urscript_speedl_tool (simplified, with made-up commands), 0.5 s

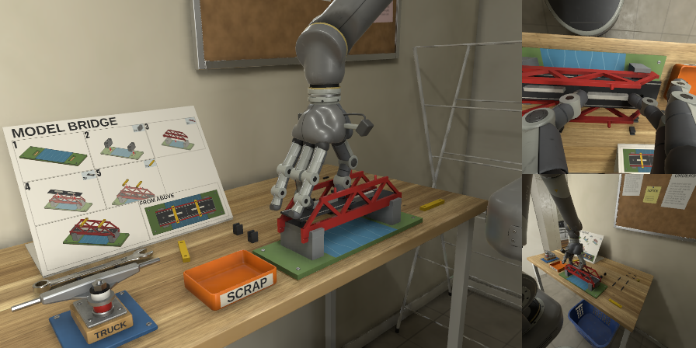R 111 257 772, -1 100 -1, -79 -1 -62, 65, tips 0 -47 176, 30 103 174, 0 41 178, -30 97 176. Camera 370, -1 27 96, 100 4 0

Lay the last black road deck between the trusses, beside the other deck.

speedl(in_tool([-0.002, 0.005, 0.025, 0.03, 0.05, -0.01]), a=5)
rq_move(171)
set_thumb([0.000, 0.000, 0.000])
set_index([0.000, 0.000, 0.000])
set_middle([0.000, 0.000, 0.000])
set_ring([0.000, 0.000, 0.000])
